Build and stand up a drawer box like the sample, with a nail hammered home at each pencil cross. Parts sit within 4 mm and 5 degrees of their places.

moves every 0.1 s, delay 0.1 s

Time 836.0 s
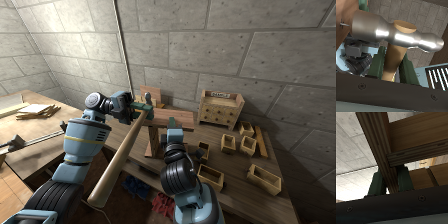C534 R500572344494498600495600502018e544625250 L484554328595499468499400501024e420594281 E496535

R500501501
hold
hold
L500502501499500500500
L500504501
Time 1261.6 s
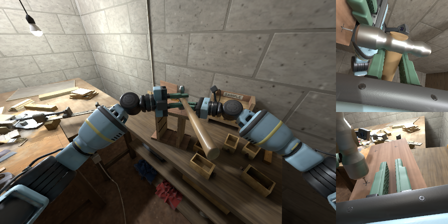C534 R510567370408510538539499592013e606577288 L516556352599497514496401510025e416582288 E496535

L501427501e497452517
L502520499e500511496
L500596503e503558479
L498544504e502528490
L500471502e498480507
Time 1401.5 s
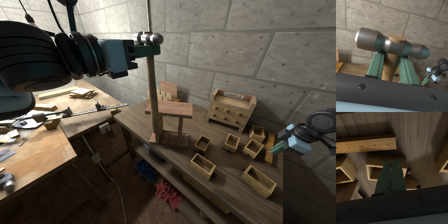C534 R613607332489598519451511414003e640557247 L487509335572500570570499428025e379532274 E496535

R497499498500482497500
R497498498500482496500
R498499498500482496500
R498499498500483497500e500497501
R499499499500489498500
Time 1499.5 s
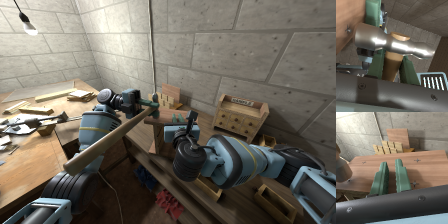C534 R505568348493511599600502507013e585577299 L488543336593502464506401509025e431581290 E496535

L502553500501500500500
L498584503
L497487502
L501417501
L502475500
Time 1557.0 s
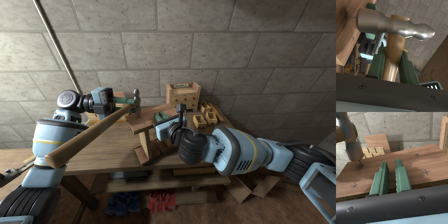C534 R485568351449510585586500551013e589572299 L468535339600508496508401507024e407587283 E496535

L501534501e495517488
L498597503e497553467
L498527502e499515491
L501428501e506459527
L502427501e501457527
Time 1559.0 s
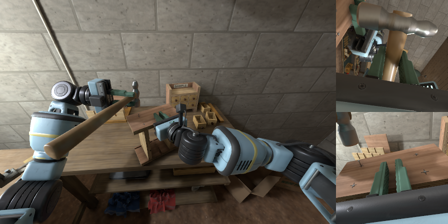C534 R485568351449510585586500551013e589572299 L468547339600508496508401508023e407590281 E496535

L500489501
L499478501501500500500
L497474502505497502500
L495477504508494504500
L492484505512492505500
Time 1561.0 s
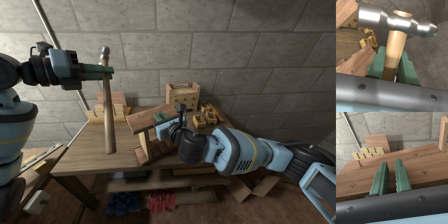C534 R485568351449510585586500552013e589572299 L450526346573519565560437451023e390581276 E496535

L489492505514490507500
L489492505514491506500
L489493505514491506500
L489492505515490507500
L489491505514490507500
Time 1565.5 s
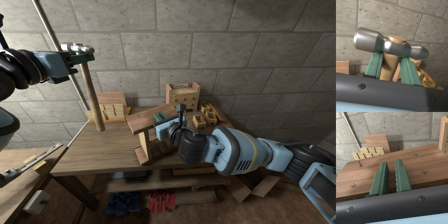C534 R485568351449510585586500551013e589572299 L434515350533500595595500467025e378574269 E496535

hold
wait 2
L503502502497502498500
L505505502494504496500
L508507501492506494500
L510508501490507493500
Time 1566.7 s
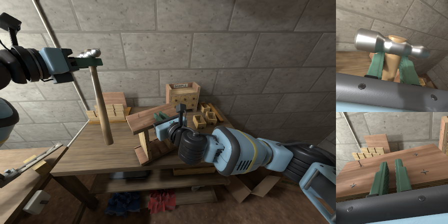C534 R485568351449510585586500551013e589572299 L441521350552518584584470454025e381573273 E496535

L512508500487508492500
L511509499487509491500
L511508499487509491500
L511509500487509491500
L512509500487508491500
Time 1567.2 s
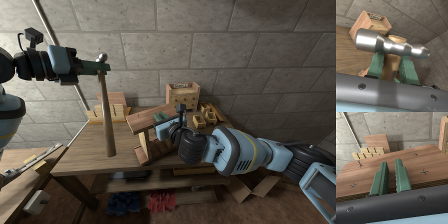C534 R485568351449510585586500551013e589572299 L448526349568527568569445453025e385574276 E496535

L512509499487508491500
L511508499487509491500
L511507499487509491500
L511507500487508491500
L511507499487508491500
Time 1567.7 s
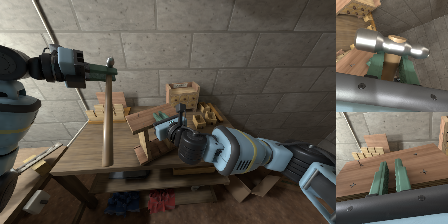C534 R485568351449510585586500551013e589572299 L454530348582528550551424459025e390576279 E496535

L511507499487509491500
L511507499487509491500
L511507499487508491500
L511507499487508491500
L511507499487509491500
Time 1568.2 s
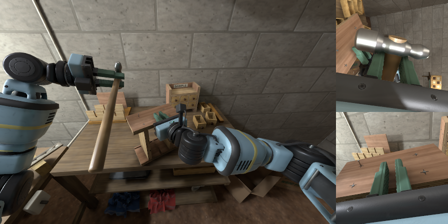C534 R485568351449510585586500551013e589572299 L460534347593522530531409473025e396579281 E496535

L510507500487509492500
L510506500487508492500
L510505499487508491500
L510506499487509491500
L509506500487509491500
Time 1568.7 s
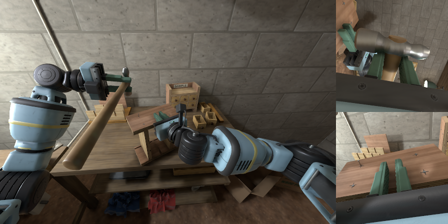C534 R485568351449510585586500551013e589572299 L466537345599511509512401493025e403582284 E496535

L509506500488507492500
L507511500490505494500
L505517500493504495500
L502519501496503497500
L501516502
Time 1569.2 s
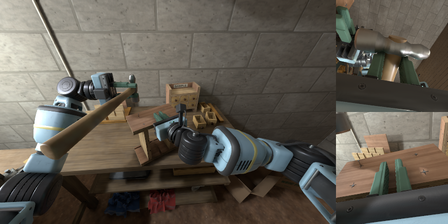C534 R485568351449510585586500551013e589572299 L470543345600499497500401510025e408587283 E496535

L500509501
L500504501
hold
hold
L499465499500500505500
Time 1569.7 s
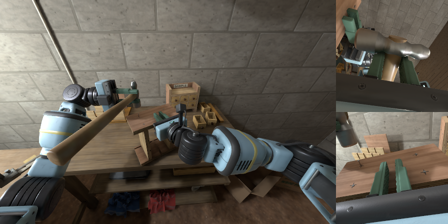C534 R485568351449510585586500552013e589572299 L470547345600499497500401511025e408588282 E496535

L499446496500500509500
L499505497
L499593502e496549472
L498575504498500499500
L499469501
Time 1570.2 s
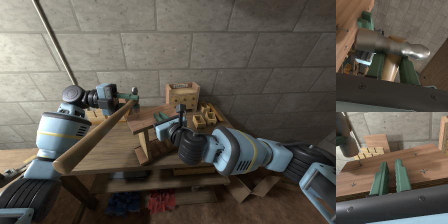C534 R485568351449510585586500552013e590572299 L469556343600505497505401509025e406592280 E496535

L502414501
L502472500
L500577502
L497579504
L498477502
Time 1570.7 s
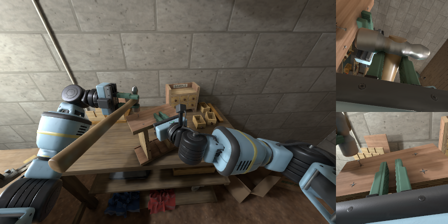C534 R485568351449510585586500552013e590572299 L469556343600505497505401509025e408592280 E496535

L502414501
L502463500e505481513
L500567502e505540480
L498586504
L498488502
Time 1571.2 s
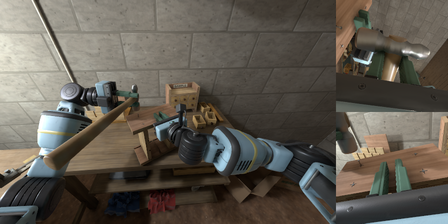C534 R485567351449510585586500552013e590572299 L469556343600505497505401509025e410593280 E496535

L502415501
L502457500
L500563501e498534479
L498588504
L498490502
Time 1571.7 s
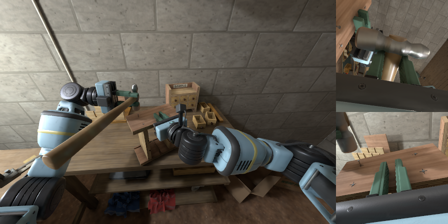C534 R485568351449510585586500552013e590572299 L469556343600504497505401509025e410593280 E496535

L501415501
L502457500
L501563501e498535480
L498588504
L497492502
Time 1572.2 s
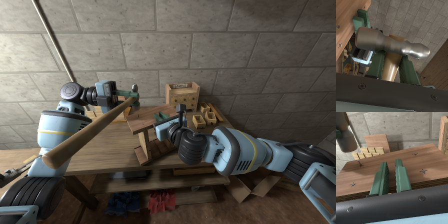C534 R485567351449510585586500552013e590572299 L469556343600504497505401509025e410593280 E496535

L501415501
L502456500
L501564501e499535480
L498587504e499548472
L498492502
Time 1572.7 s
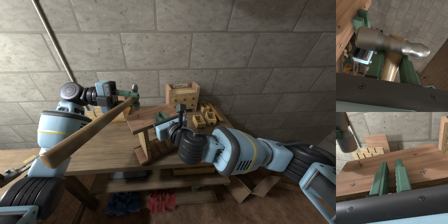C534 R485568351449510585586500552013e590572299 L469556343600505497505401509025e409593280 E496535

L501415501
L502455500
L501560501
L498593504
L498517502
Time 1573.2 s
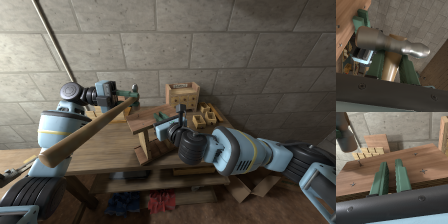C534 R485568351449510585586500552013e590572299 L469556343600505497505401509025e410593280 E496535

L501468502
L501467502
hold
L499499501
hold
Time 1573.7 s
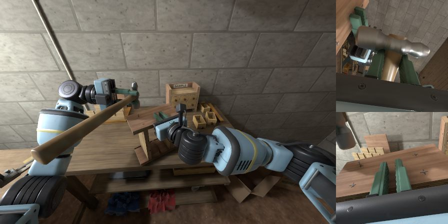C534 R485568351449510585586500552013e589572299 L469548343600508497508401511025e410588283 E496535

L500486501
L498454500
L497460500500501501500
L499535501e494516489
L500602504e495555468
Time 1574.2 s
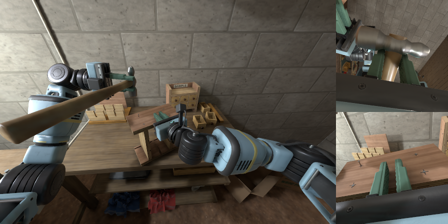C534 R485568351449510585586500551013e589572299 L468542343600509496509401510025e408584285 E496534

L498546503
L499436501
L502421502
L501509501
L499594503e500552470
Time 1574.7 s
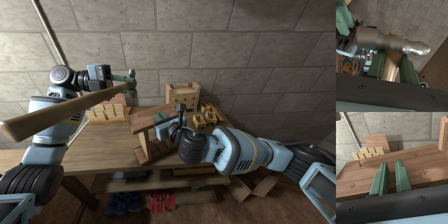C534 R485568351449510585586500552013e589572299 L468542343599510496510401510025e408584285 E496535

L498546502e499527484
L499437501e498465519
L502421501e499453525
L501508500e499504497
L499595503e501553470
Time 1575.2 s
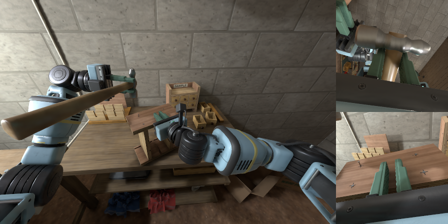C534 R485568351449510585586500552013e589572299 L468542343599510496510401510025e407583285 E496534

L497547503
L499436501
L503422501
L502509500
L499594503e499553470
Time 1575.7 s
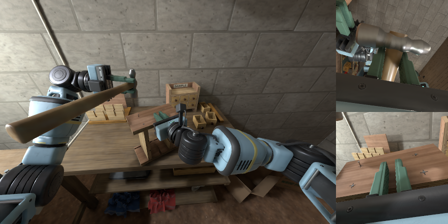C534 R485568351449510585586500552013e589572299 L468542343599510496510401510025e408584285 E496535

L497546503e499527484
L499438501e499465519
L503421501
L502509500
L499595503
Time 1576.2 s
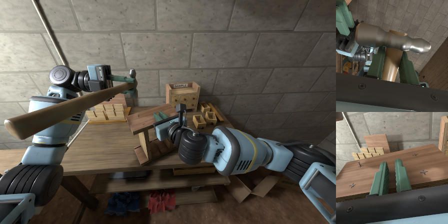C534 R485568351449510585586500552013e589572299 L468542343599510496510401510025e408584285 E496535

L497546503
L499437501e497465519
L502421501
L501509500
L499595503
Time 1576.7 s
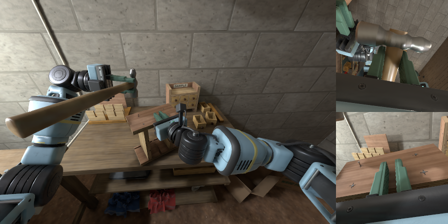C534 R485568351449510585586500552013e589572299 L468542343599510496510401510024e408584285 E496535

L498547503
L499437501e498465519
L502421501e501453526
L501508500
L500593503
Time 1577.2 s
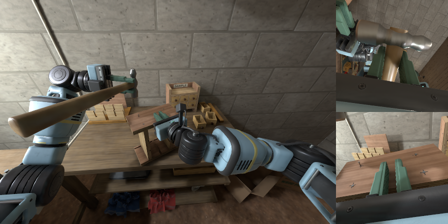C534 R485568351449510585586500552013e589572299 L468542343599510496510401510024e409584286 E496535

L498561503
L499477501
L502464502
L501476501
hold
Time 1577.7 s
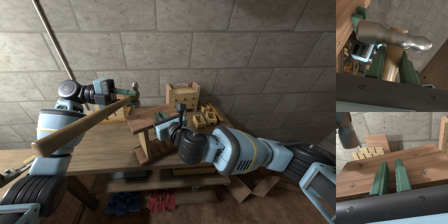C534 R485568351449510585586500552013e589572299 L468547343600509496509401511024e410587283 E496535

hold
L499465497501500500500
L498446493e492470512
L499506495502499501500e489504493
L499592501e494552468
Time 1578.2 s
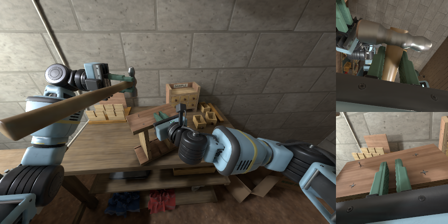C534 R485568351449510585586500552013e589572299 L468539341599510497510401508024e407583285 E496535

L499575503
L499468502
L501413502
L501474500
L501580502e500544473
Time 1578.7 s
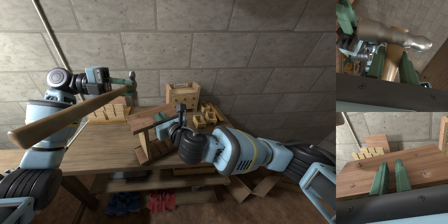C534 R485568351449510585586500552013e589572299 L468539341599511497511401508024e407583285 E496535

L498573503
L498469501
L501413501
L502476500
L501579502e500545474
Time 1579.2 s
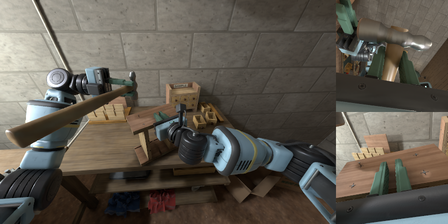C534 R485568351449510585586500552013e589572299 L468539341599511497511401508024e407583285 E496535

L498573503e499542476
L498469501e499483510
L501413501e502447531
L502475500e499485508
L501580502e498544473
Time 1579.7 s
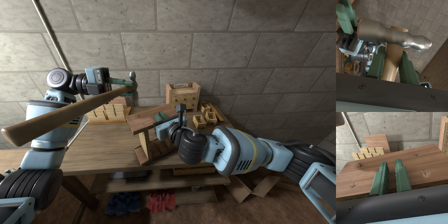C534 R485568351449510585586500552013e589572299 L468539341599511497511401508024e407583285 E496535

L497574504
L498468502
L501413501
L502475499
L500581502
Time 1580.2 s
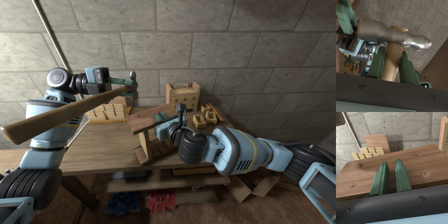C534 R485568351449510585586500552013e589572299 L468539341599511497511401508024e407583285 E496535

L498575504
L498467501e497482510
L501413501e498447530
L501475500e498485508
L501580502e499544474
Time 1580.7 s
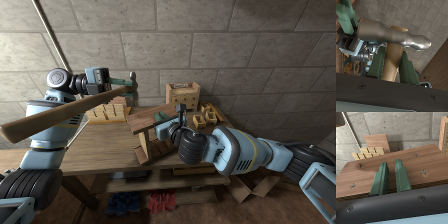C534 R485568351449510585586500552013e589572299 L468539341599511497511401508024e407583285 E496535

L498574504
L498468501
L501413501
L502473500
L501578502
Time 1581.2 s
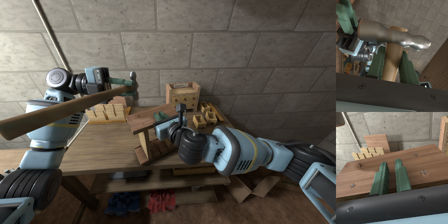C534 R485568351449510585586500552013e589572299 L468539341599511497511401508024e407583285 E496535

L498584503
L498499501
L501465502
L501470502
L500492501
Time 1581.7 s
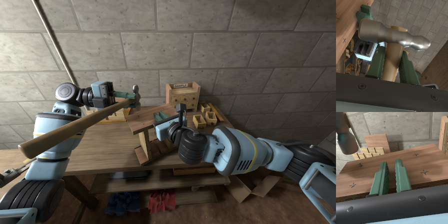C534 R485568351449510585586500552013e589572299 L468548341599510497510401509024e408589282 E496535

hold
hold
hold
L500489501
L499479502
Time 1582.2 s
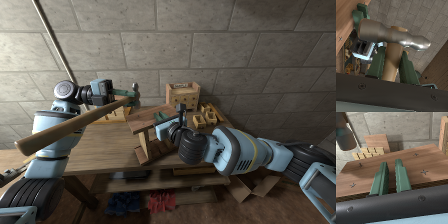C534 R485567351449510585586500552013e589572299 L468546341600509497510401509024e408588282 E496535

L495474503504496502500
L491478504508493503500
L486484505511490505500
L485491507512489506500
L484495508513488506500
